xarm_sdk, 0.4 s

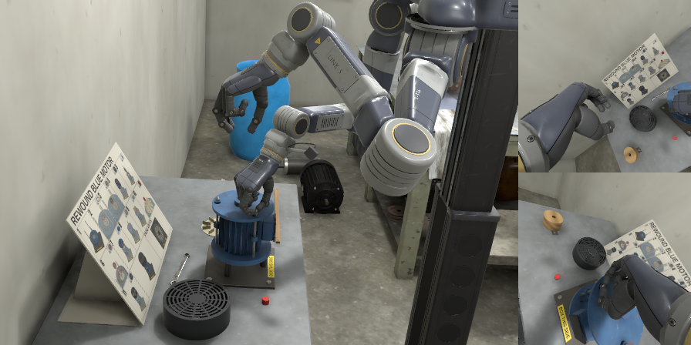R 399 49 193, 1 0 -100, 75 66 0, 0, tips 17 36 107, 19 56 109, 7 45 62, -10 43 56, -22 42 51. L 435 219 481, 3 1 -100, -99 11 -2, 26, tips 15 -27 124, 24 -67 125, 7 -67 125, -10 -40 66, -21 -39 59. Base. Camera 406 1308 898, -1 -90 -43, -100 -2 5
right.set_servo_cartesian([398.6, 49.1, 192.6, 179.8, 0.2, 131.7])
right.set_gripper_position(0)
right.move_thumb(17.3, 35.8, 106.5)
right.move_index(19.3, 55.7, 108.5)
right.move_middle(6.6, 45.1, 62.4)
right.move_ring(-10.0, 43.1, 55.8)
right.move_little(-21.9, 41.7, 50.6)
left.set_servo_cartesian([435.2, 218.9, 480.7, -178.6, 0.6, -96.3])
left.set_gripper_position(228)
left.move_thumb(15.4, -26.6, 124.0)
left.move_index(23.8, -67.2, 125.4)
left.move_middle(6.5, -67.5, 125.4)
left.move_ring(-9.7, -40.4, 65.7)
left.move_little(-21.1, -39.3, 59.3)
base.move(0.0, 0.0, 0.0)

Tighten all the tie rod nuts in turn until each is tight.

right.set_servo_cartesian([398.2, 49.5, 192.0, 179.7, 0.3, 131.6])
right.move_thumb(20.3, 49.8, 98.5)
right.move_index(21.5, 40.8, 98.4)
right.move_middle(6.6, 44.3, 62.9)
right.move_ring(-10.1, 43.3, 55.7)
right.move_little(-21.2, 40.9, 51.3)
left.set_servo_cartesian([434.9, 219.2, 480.8, -178.6, 0.6, -96.3])
left.set_gripper_position(232)
left.move_index(23.9, -67.2, 124.9)
left.move_middle(6.6, -67.4, 125.3)
left.move_ring(-9.8, -40.4, 65.8)
left.move_little(-20.8, -39.3, 59.3)
base.move(-0.1, -0.1, 0.0)
